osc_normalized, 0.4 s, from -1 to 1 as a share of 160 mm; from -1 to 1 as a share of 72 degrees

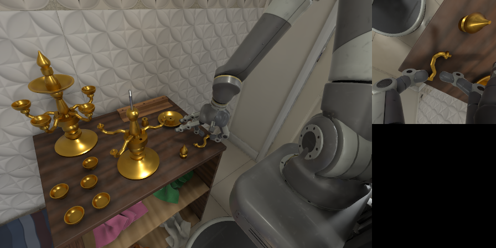R 431 -42 46, 14 0 -99, 80 59 11, 22, tips 0 -24 158, 30 125 157, 0 22 160, -30 125 157. Base. Camera 57 399 571, 59 -50 -63, -59 -80 8

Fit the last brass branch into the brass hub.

[-0.036, 0.088, -0.017, -0.059, 0.052, -0.161, 0.70, 0.000, 0.000, 0.000, 0.000, 0.000, 0.000, 0.000, 0.000, 0.000, 0.000, 0.000, 0.000, 0.000, 0.000, 0.000]
